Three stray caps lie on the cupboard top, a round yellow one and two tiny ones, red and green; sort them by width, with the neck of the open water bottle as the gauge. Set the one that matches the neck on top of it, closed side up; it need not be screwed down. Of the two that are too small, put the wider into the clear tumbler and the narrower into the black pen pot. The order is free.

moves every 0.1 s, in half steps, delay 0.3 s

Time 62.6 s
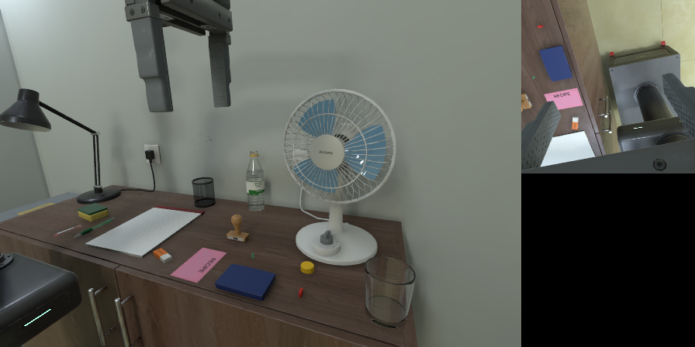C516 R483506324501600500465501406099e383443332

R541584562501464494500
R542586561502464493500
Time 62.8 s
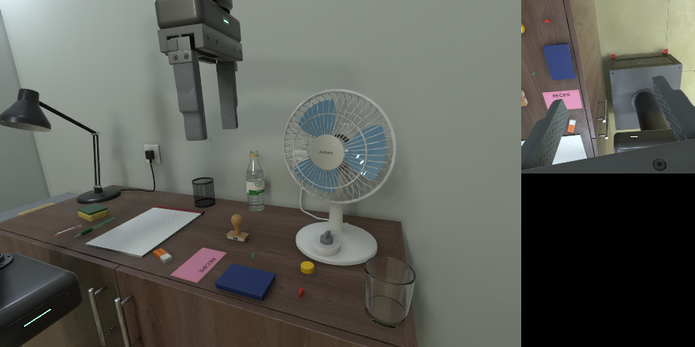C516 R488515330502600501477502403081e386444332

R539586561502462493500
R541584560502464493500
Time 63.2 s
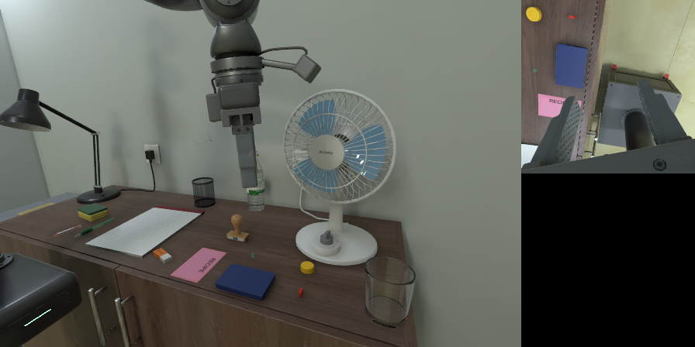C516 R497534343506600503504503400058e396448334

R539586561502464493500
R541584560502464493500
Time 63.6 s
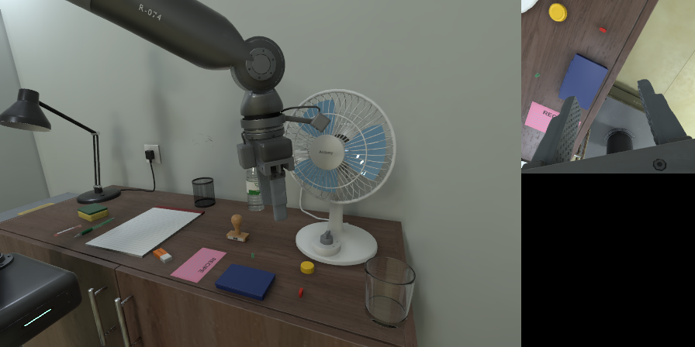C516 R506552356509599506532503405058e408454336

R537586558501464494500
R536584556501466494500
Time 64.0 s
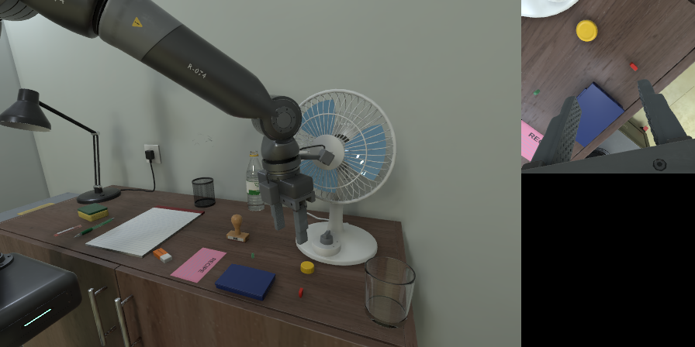C516 R514571369511599510557502418058e422464338

R511526517502490496500
R504512505502496499500
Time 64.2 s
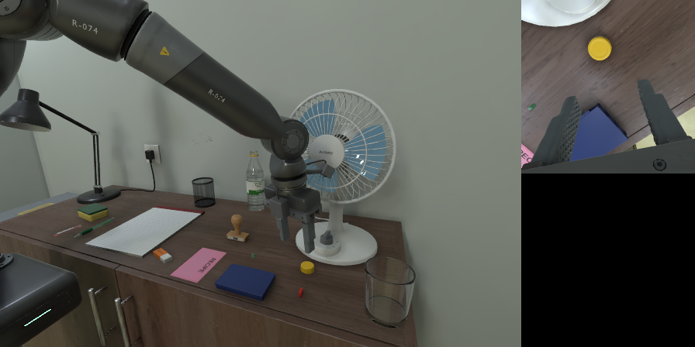C516 R518580375511599511567501426058e429470339

R500500500
hold
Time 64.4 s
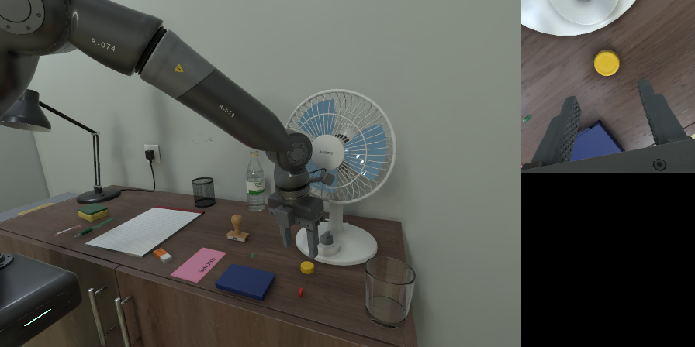C516 R520585378512599512571500430058e433474340

hold
hold
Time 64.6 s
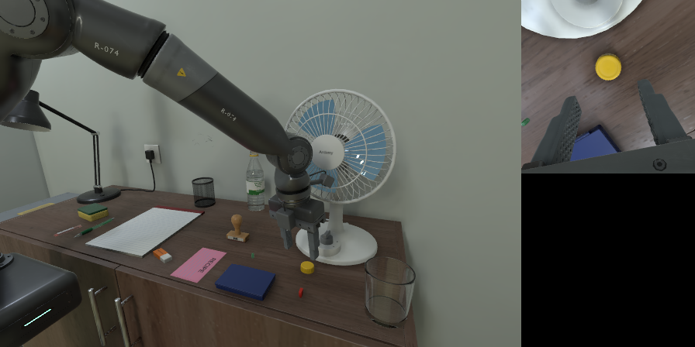C516 R520585378512598513572500431058e434475340

R508516506499500498484
R516534513
R516546513
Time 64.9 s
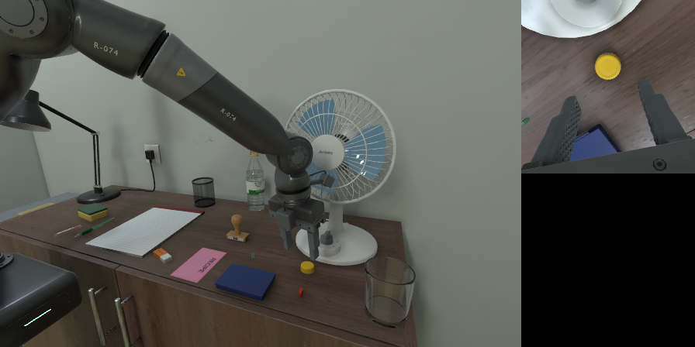C516 R520585378512598513572500431058e434475340

R513544510
R508538509
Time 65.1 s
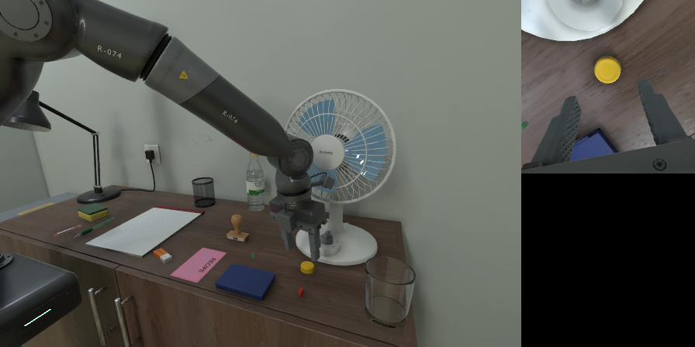C516 R521588379512598513572500431058e434476340

R504526505
R501514502
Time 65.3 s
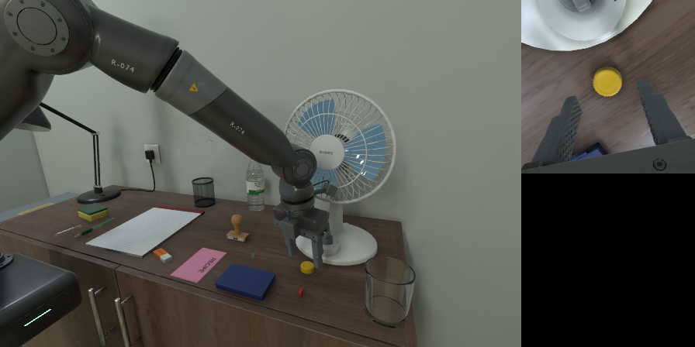C516 R523593380512598512572500431053e437479342

hold
hold
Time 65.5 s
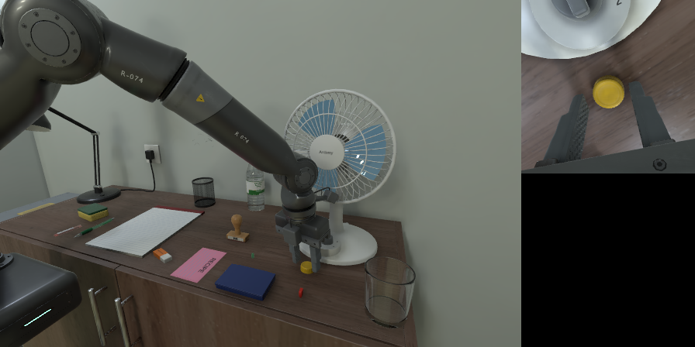C516 R524596381512598512572500431042e439482343

R499500498500500500484
hold
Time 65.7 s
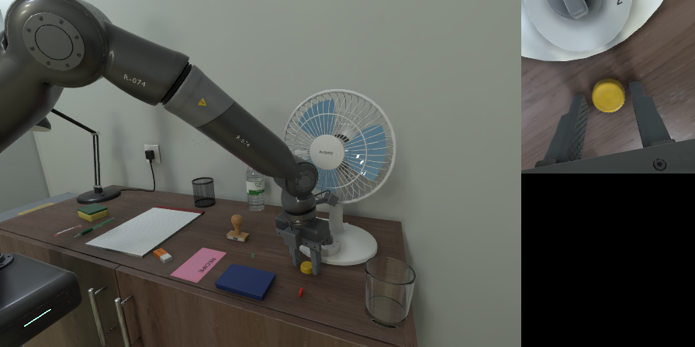C516 R524598381513598512572500431042e440483343

hold
hold
hold
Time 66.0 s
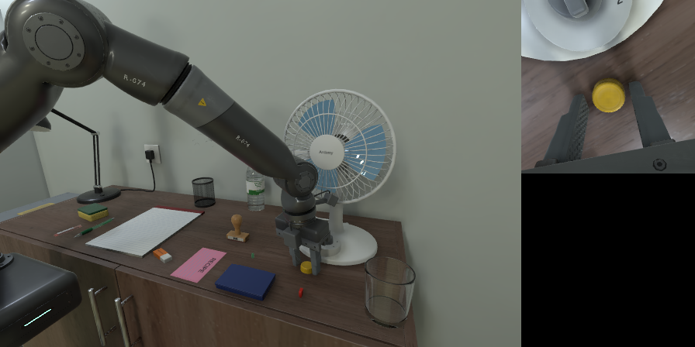C516 R524598381512598512572500431042e440483343

hold
R500498500500500500493
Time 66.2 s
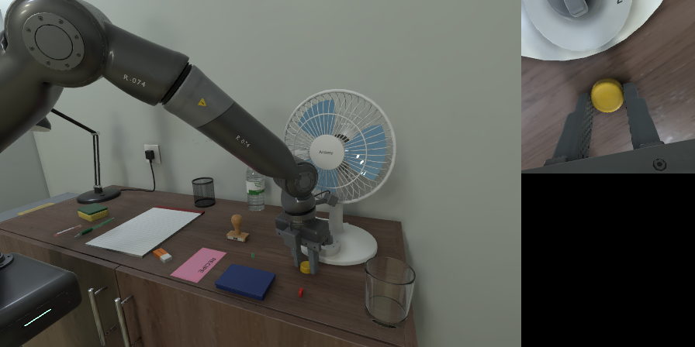C516 R524598381513598512572500431031e440483343

R500498500500500500504
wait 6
R496482501
R487464506
R467452517502496499500
R446450529504494499500
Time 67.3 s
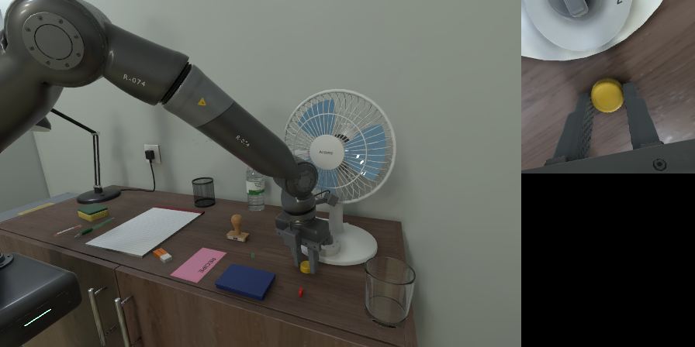C516 R524597381513598512572500431031e440483343

R429446537504492499500
R423444542504492499500
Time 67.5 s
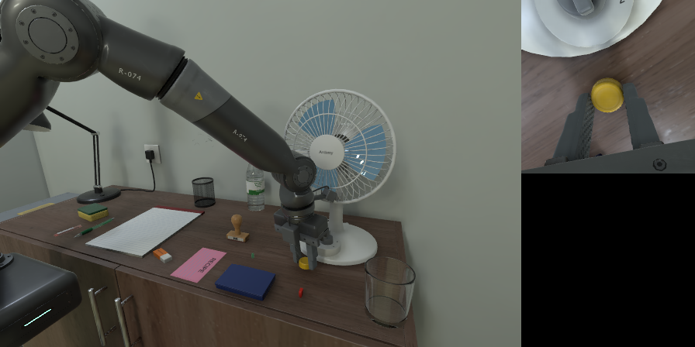C516 R523594382513598512572499431031e438481343

R423444548503492497500
R425444551503492497500
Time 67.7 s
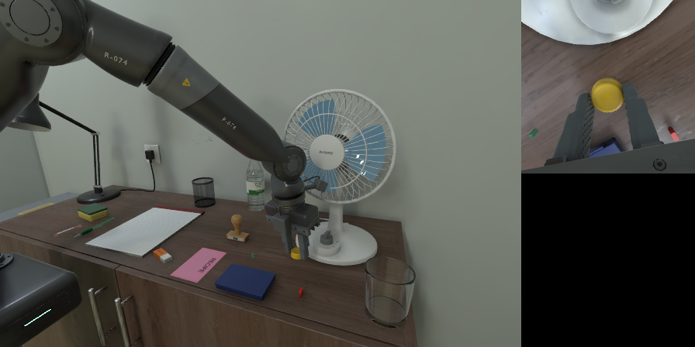C516 R517588385513598514574500432031e434475342

R430444557504492499500
R434442562504492499500
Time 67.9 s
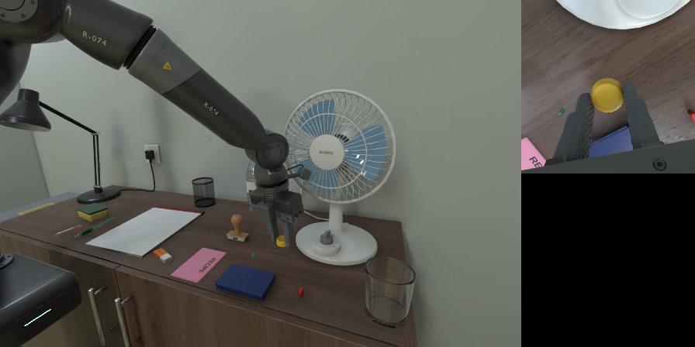C516 R509582389513598516576500435031e427469343

R442442568504490499500
R449442573504490499500
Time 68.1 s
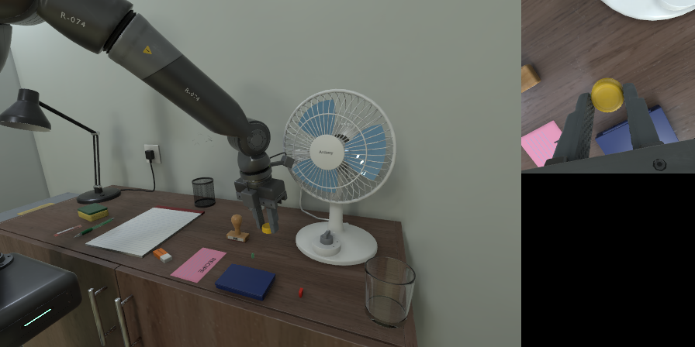C516 R501576395514597518578500437031e421463344

R459442580506492498500
R467442583505492496500
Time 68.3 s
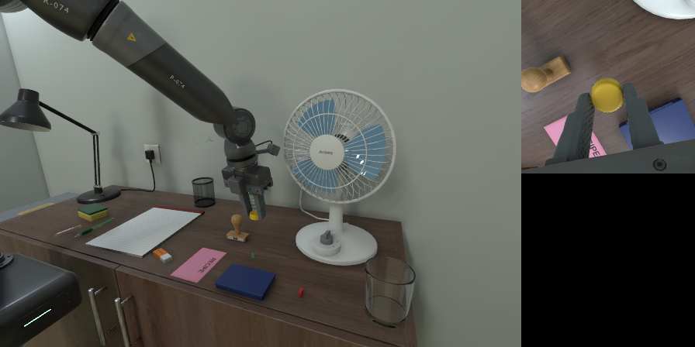C516 R493570402514597520579500439031e415459345

R477444589503492497500
R487448591503492497500
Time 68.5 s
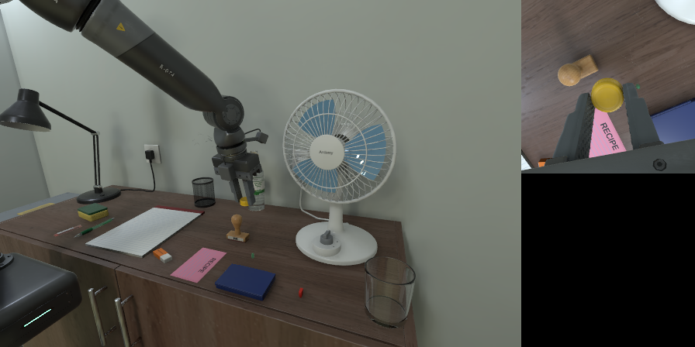C516 R488564409514597522582501442031e410456346

R498450595506492498500
R506454596506492498500
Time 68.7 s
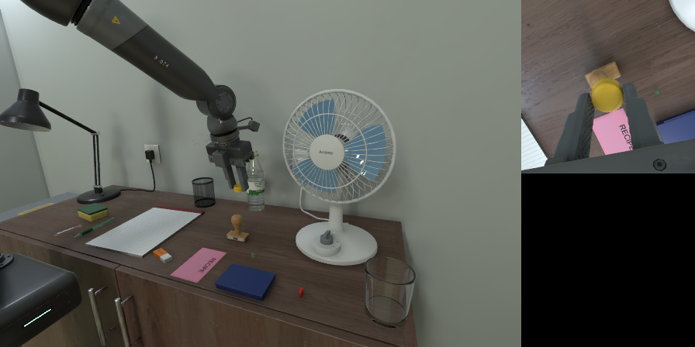C516 R484558418515596524583501445031e407454349

R514458597505492496500
R523462598505492496500
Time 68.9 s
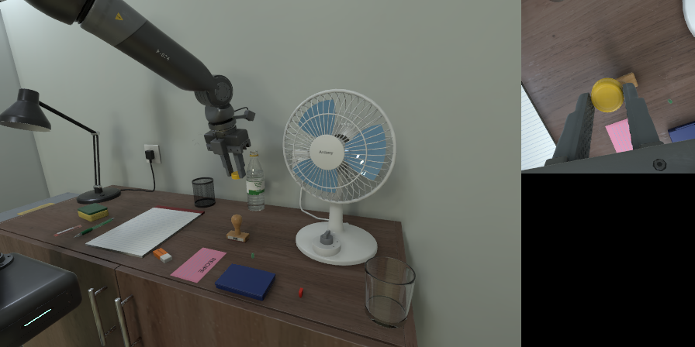C516 R482552428515596525585500447031e407455352

R528468598505492496500
R533474597505492496500
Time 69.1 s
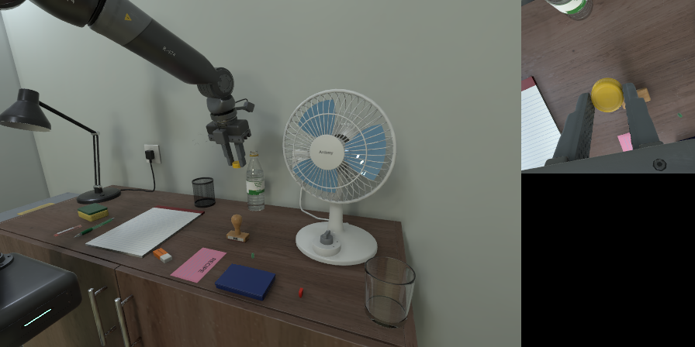C516 R483547439515595527586501450031e409456356

R536482595505492496500
R534490586506492498500
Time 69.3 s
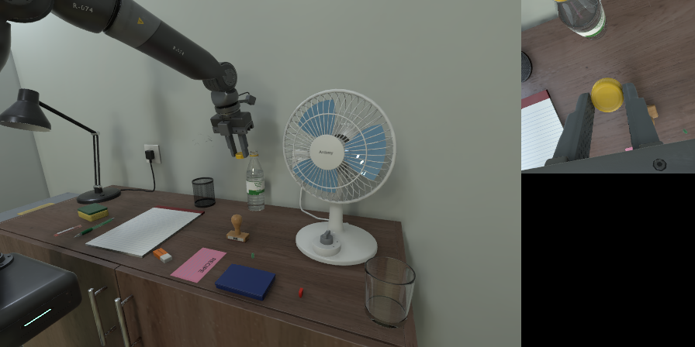C516 R485543447515595529588500452031e412460361

R523500566
R511506545503496497500
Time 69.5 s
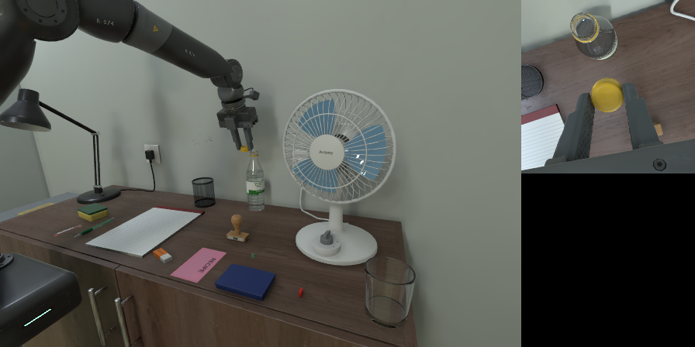C516 R488540457515594530589500455031e416465367

R503506523
R502502506
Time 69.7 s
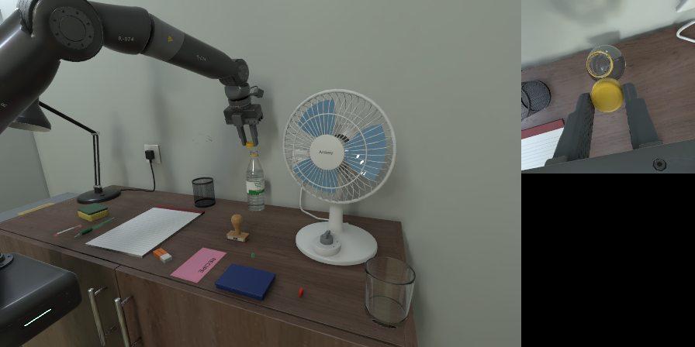C516 R493538469515593533591500458031e420472374

hold
hold
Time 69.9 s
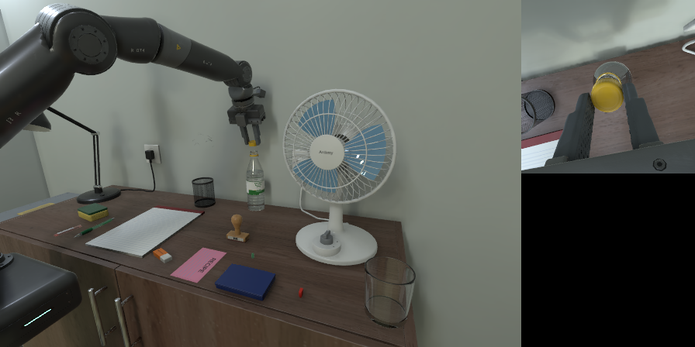C516 R494539475515593534591500459031e422476378

R499500498
R499504498
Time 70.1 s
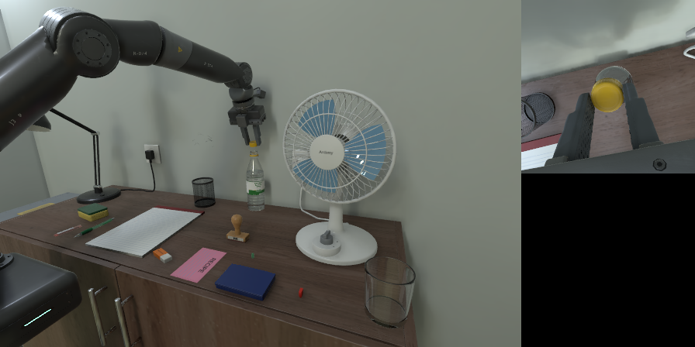C516 R494539475515593534591500460031e422476378

R499508496
R499510496
R497508497
R497510497
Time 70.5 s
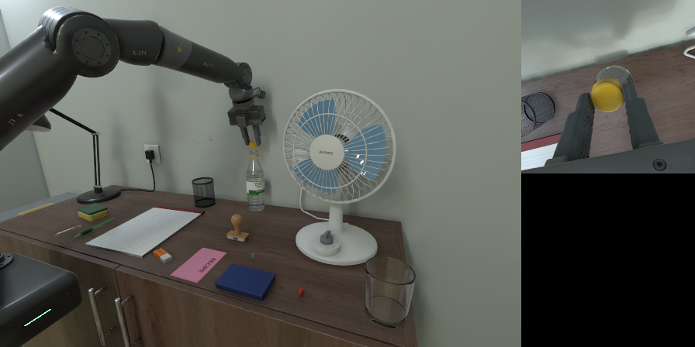C516 R494540475515593534591500460031e422476378

R499510496
R500510497
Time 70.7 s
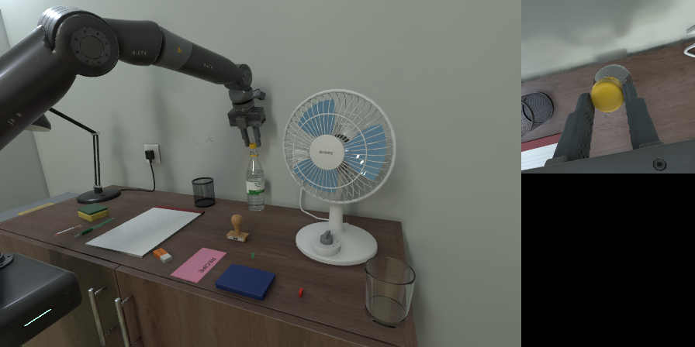C516 R494541475515593534591500460031e422476378

R499508498
R499508498
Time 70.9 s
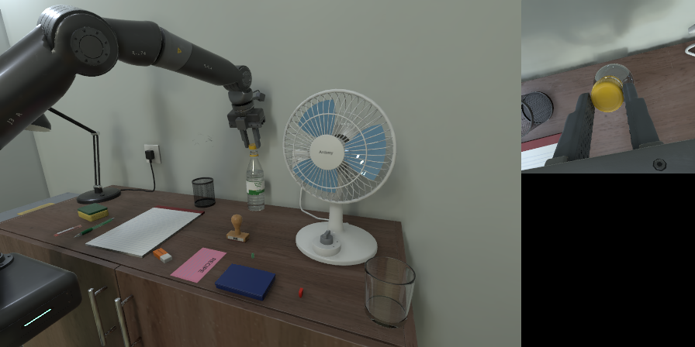C516 R494542475515593534591500460031e422476377

R501506502
R502504506
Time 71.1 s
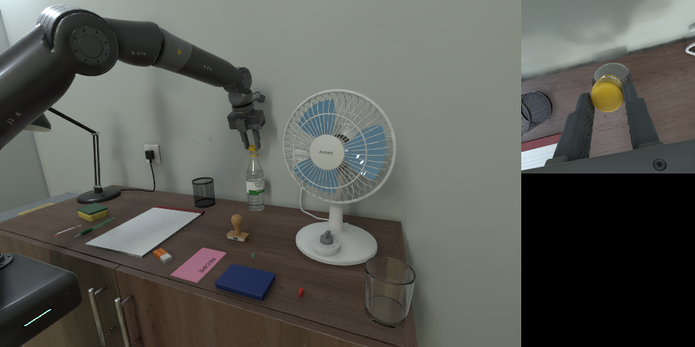C516 R494543474515593534591500460031e422476377

R504504507494500502500
R501504504485500507500
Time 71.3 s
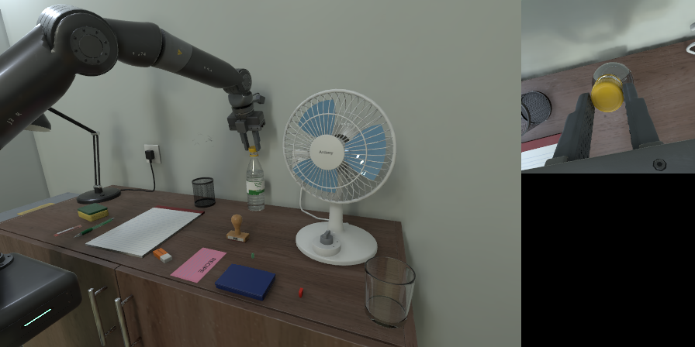C516 R494544474515593534591500460031e422476377

R500504503479500509500
R501504502478500508500
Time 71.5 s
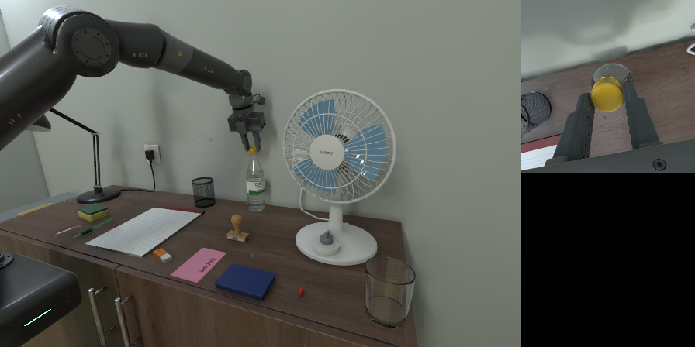C516 R494545475515593534591500460031e423476378

R500506500482500507500
R499506498488502504500
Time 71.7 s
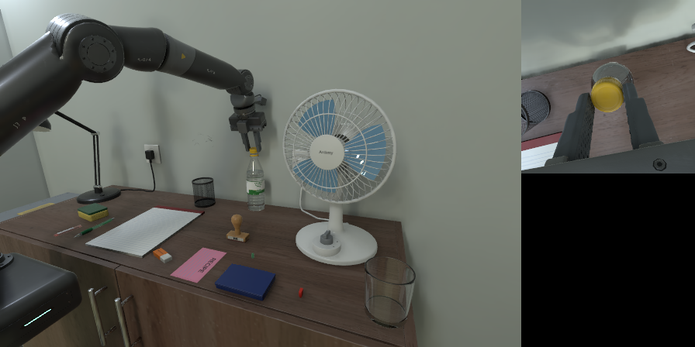C516 R494545475513595530591500460031e423479381

R499506498493502504500
R499508498496500501500
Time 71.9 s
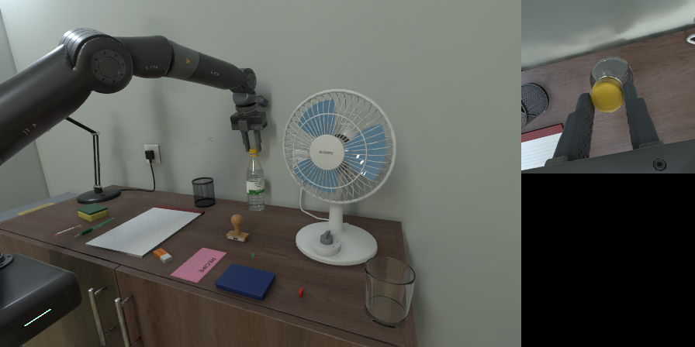C516 R494545475510597522591500460031e424484386

R500500500500500500500
R500500500
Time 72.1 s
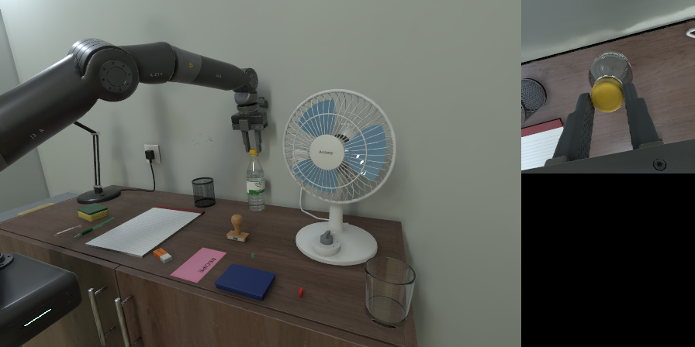C516 R494546475508598517591500459031e425487389

hold
hold
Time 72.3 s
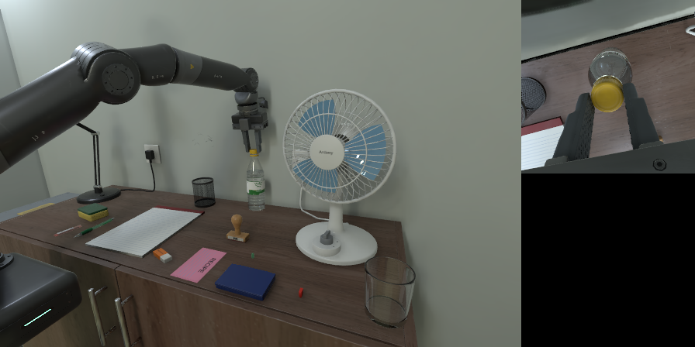C516 R494546475507598516591500459031e425488390

hold
hold
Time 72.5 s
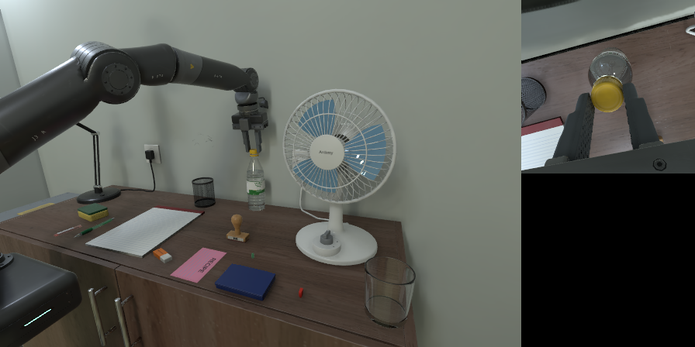C516 R494546475507598516591500459031e425488389

R500500500498500501516
hold
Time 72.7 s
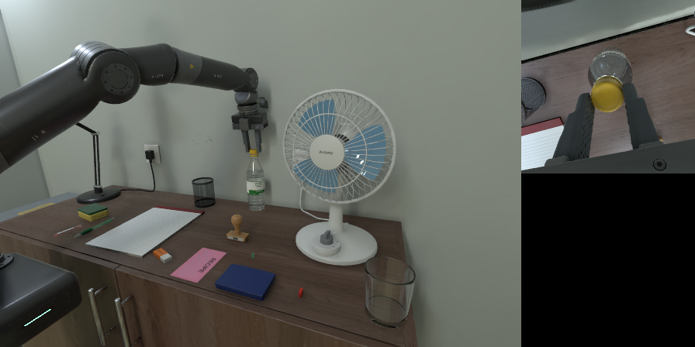C516 R494546475508598516591500459031e425488389

hold
hold
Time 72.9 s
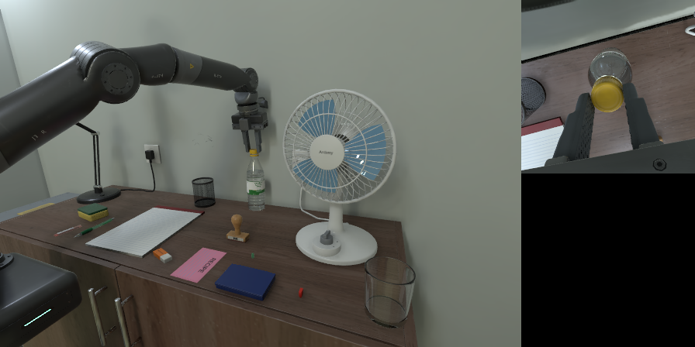C516 R494546475508598516591500459031e425488389

hold
hold
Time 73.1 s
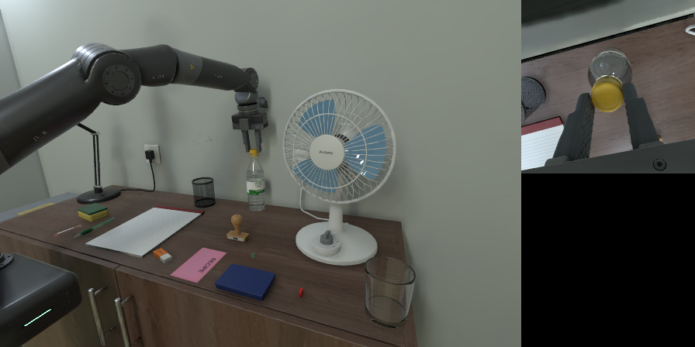C516 R494546475507599515591500459031e425488390

hold
hold
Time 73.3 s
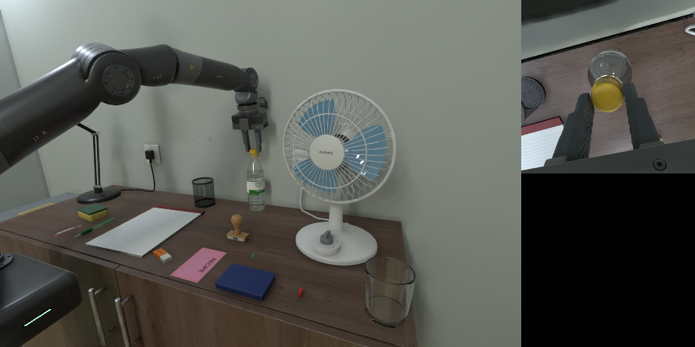C516 R494546475507599515591500459036e425488390

R499494498
R497476497
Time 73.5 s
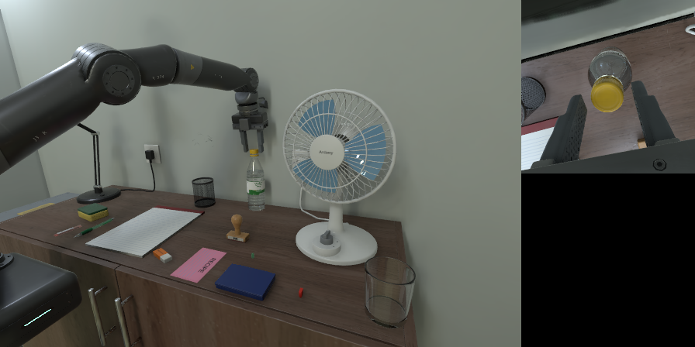C516 R494546475507599515591500459047e425489390

R494462489500500500483
R489468470500504500500
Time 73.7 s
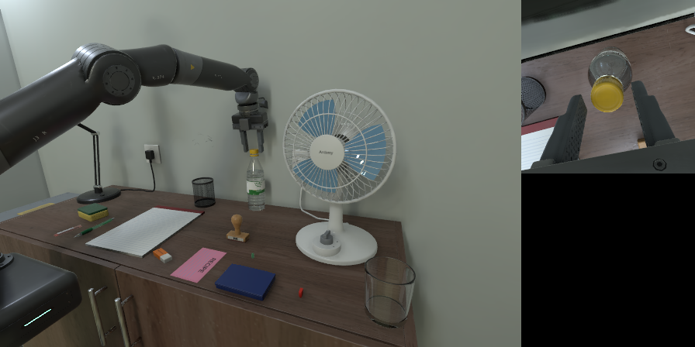C516 R494546475507599516591500459047e425489390

R481482448498508501500
R469496427497512503500
